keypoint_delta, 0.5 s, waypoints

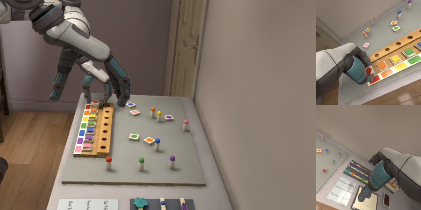R -126 333 705, 0 100 0, 100 0 7, 119, tips 21 -14 152, 30 130 154, 6 130 155. L -213 663 1358, -8 99 -9, -99 -9 -7, 28, tips 21 -32 153, 33 -81 155, 9 -81 154. Base. Camera 722, 3 44 90, 100 -8 0

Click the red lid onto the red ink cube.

R501501500499499500499500500t500500500 L488506485534506525505498523t500489497i500505499m500506498 B500500500
